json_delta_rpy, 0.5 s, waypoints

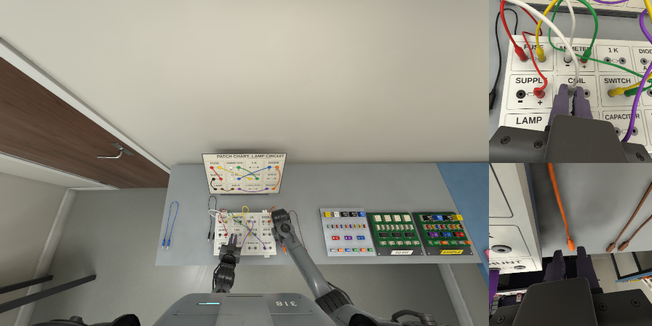R 132 -208 45, -59 -20 -78, 32 -95 0, 20. L 161 56 86, 66 -11 -74, -17 -99 0, 10. Base. Head 0 69. Camera 216 0 1016, 36 0 -93, 0 -100 0

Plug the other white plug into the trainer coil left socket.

{"right": {"position": {"x": -26.1, "y": -8.7, "z": -23.3}, "rotation": {"roll": -2.8, "pitch": 9.7, "yaw": 0.1}}, "left": {"position": {"x": -1.6, "y": 0.0, "z": -2.4}, "rotation": {"roll": -0.5, "pitch": -2.2, "yaw": 0.0}, "grip": 0.00}}
